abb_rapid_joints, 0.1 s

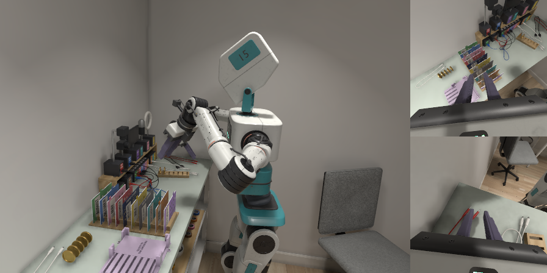R joints 81 64 -107 54 94 -100 166, 324 -593 58, -56 -3 -83, -6 100 0, 30. L joints 97 72 -59 130 101 -85 27, 408 213 370, 47 -33 -82, -57 -82 0, 30. Torso joints 392. Base. Camera 255 1263 767, 0 -96 -29, -100 -1 5
T_ROB_R: MoveAbsJ [80.6,63.7,-107.0,54.1,93.7,-100.4,165.9], vmax, fine, tool0;
T_ROB_R: g_MoveTo 29.7;
T_ROB_L: MoveAbsJ [97.2,72.0,-59.1,130.1,101.1,-85.4,27.2], vmax, fine, tool0;
T_ROB_L: g_MoveTo 30.1;
Set_torso [391.6];
Set_base [0.0,0.0,0.0];

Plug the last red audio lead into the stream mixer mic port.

T_ROB_R: MoveAbsJ [77.2,61.4,-106.8,48.9,94.9,-98.6,164.5], vmax, fine, tool0;
T_ROB_L: MoveAbsJ [97.2,72.0,-59.1,130.1,101.1,-85.4,27.1], vmax, fine, tool0;
